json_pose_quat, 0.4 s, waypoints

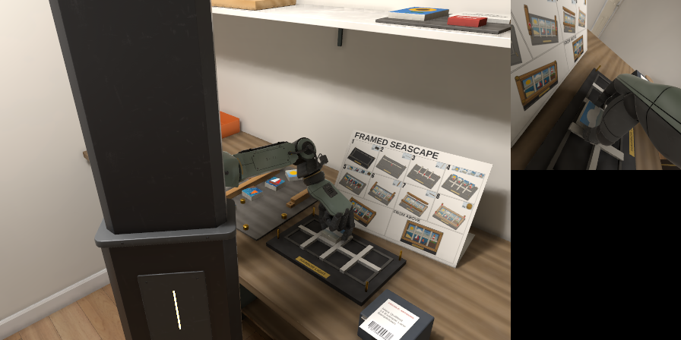R 184 -424 46, -1 -1 -100, -77 -63 1, 35, tips 20 19 149, 19 92 150, 8 54 76, -14 51 67. Base. Camera -776 -137 782, 88 -5 -47, -7 -100 -3
{"arm": {"position": [0.184, -0.424, 0.046], "rotation": [0.004, 0.904, -0.428, -0.002], "gripper": 0.035, "thumb": [0.020, 0.019, 0.149], "index": [0.019, 0.092, 0.150], "middle": [0.008, 0.054, 0.076], "ring": [-0.014, 0.051, 0.067]}, "base": [0.000, 0.000, 0.000]}

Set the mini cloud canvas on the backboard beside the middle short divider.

{"arm": {"position": [0.187, -0.423, 0.064], "rotation": [0.004, 0.906, -0.424, -0.002], "gripper": 0.038, "thumb": [0.020, 0.016, 0.149], "index": [0.019, 0.094, 0.150], "middle": [0.008, 0.053, 0.076]}}
